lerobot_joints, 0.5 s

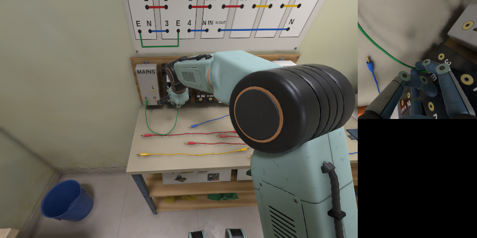R joints -20 24 78 -16 45 28, 621 179 77, 40 0 -92, 92 0 40, 14, tips 0 28 100, 9 -2 141, -8 -2 141. Torso joints 106. Base. Camera 74 206 535, 70 -4 -72, -6 -100 0
{"j1.pos": -19.5, "j2.pos": 23.9, "j3.pos": 78.0, "j4.pos": -15.9, "j5.pos": 44.8, "j6.pos": 27.6, "grip.pos": 10, "thumb_x.pos": 0.0, "thumb_y.pos": 28.1, "thumb_z.pos": 100.5, "index_x.pos": 8.7, "index_y.pos": -1.6, "index_z.pos": 141.3, "middle_x.pos": -8.1, "middle_y.pos": -2.0, "middle_z.pos": 141.5, "t1.pos": 105.7, "forward.pos": 0.0, "left.pos": 0.0, "turn_left.pos": 0.0}

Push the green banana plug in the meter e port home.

{"j1.pos": -18.9, "j2.pos": 28.1, "j3.pos": 70.9, "j4.pos": -14.6, "j5.pos": 47.4, "j6.pos": 25.6, "grip.pos": 4, "thumb_x.pos": 0.0, "thumb_y.pos": 27.3, "thumb_z.pos": 100.5, "index_x.pos": -7.5, "index_y.pos": -1.7, "index_z.pos": 132.6, "middle_x.pos": 7.3, "middle_y.pos": -3.3, "middle_z.pos": 132.7, "t1.pos": 105.6, "forward.pos": -0.1, "left.pos": 0.0, "turn_left.pos": 0.0}
